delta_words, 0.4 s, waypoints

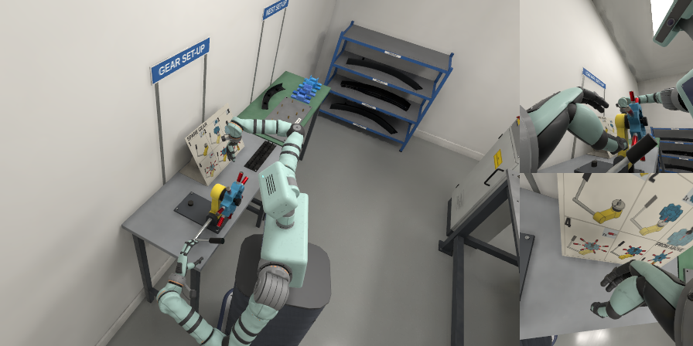R 28 1125 1233, 23 82 -53, -34 58 75, 31, tips 12 18 104, 18 61 105, 3 61 105. L -71 1116 671, 61 19 77, 39 77 -50, 60, tips 13 -3 104, 17 -76 105, 3 -76 105. Base. Camera 1301, 11 69 71, 99 -15 0

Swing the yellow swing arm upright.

R right 0 tipaway 0 close 1t501500500i500500500m500499500 L left 5 up 7 near 7 tipaway 0 close 1t500500500i500500500m500500500 B500500500
